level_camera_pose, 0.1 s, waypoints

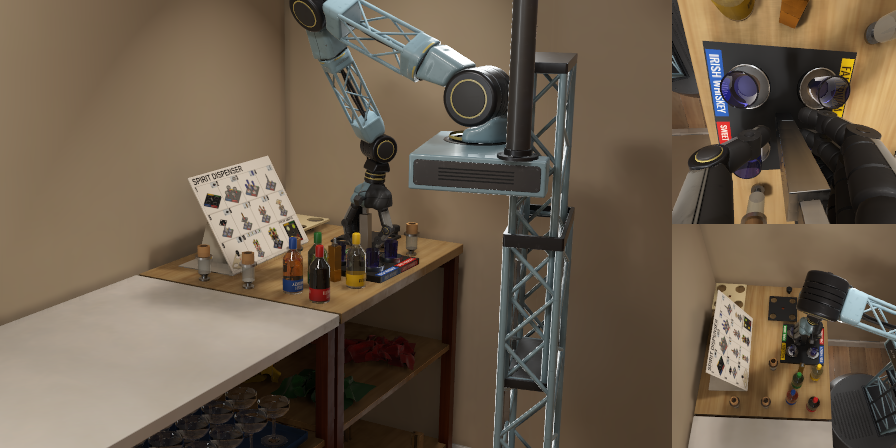R 96 747 2796, -10 99 4, -84 -10 54, 34, tips 0 -30 176, 30 27 178, 0 28 178, -30 27 178. Base. Camera 827, 0 24 97, 100 -1 0
R524687949490599504416490554034t500500500i500500500m500500500r500500500 B500500500

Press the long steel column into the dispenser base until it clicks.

R524690949490599504416490553034
